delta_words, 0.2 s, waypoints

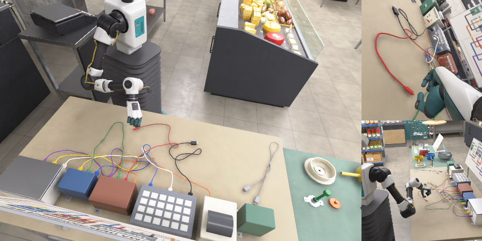R -204 859 704, -26 95 -14, 46 -1 -89, 6, tips 17 32 107, 18 62 108, 6 43 74, -10 40 66, -22 39 60. Base. Camera 910, 5 75 66, 100 -7 0

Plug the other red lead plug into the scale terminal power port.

R right 8 down 16 away 5 tipaway 3 tipright 5 open 1t500500501i500500499m500500500r500500499l500499500 B500500500
